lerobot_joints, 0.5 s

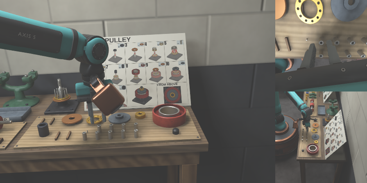R joints 4 1 110 0 70 120, 645 -45 50, 0 0 -100, 82 -57 0, 27. Camera 195 -633 418, 69 63 -36, 66 -75 -5
{"j1.pos": 4.4, "j2.pos": 0.9, "j3.pos": 109.6, "j4.pos": 0.1, "j5.pos": 69.6, "j6.pos": 120.2, "grip.pos": 24}

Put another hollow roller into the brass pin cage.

{"j1.pos": 4.4, "j2.pos": 1.3, "j3.pos": 110.5, "j4.pos": -0.1, "j5.pos": 68.2, "j6.pos": 120.4, "grip.pos": 24}
